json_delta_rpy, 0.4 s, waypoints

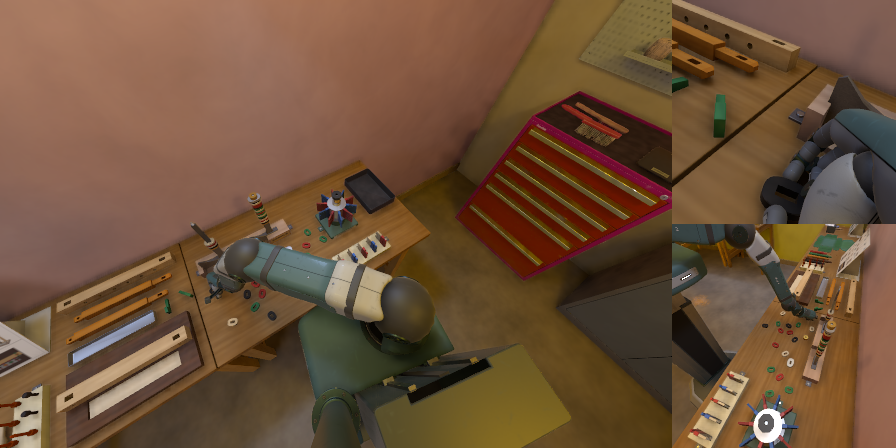R 449 535 -3, -15 42 -89, 94 35 1, 13, tips 17 26 106, 17 65 108, 6 43 69. Base. Camera 5 150 978, 50 -18 -84, -33 -94 0

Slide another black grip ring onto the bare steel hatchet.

{"arm": {"position": {"x": 13.4, "y": -41.2, "z": 146.0}, "rotation": {"roll": 4.9, "pitch": 2.2, "yaw": -8.2}, "grip": 0.12, "thumb": {"thumb_x": -0.1, "thumb_y": 0.9, "thumb_z": -0.5}, "index": {"index_x": 0.6, "index_y": -1.5, "index_z": -0.3}, "middle": {"middle_x": 0.0, "middle_y": 0.0, "middle_z": 0.6}}, "base": {"forward": 0.1, "left": 0.0, "turn_left": 0.0}}
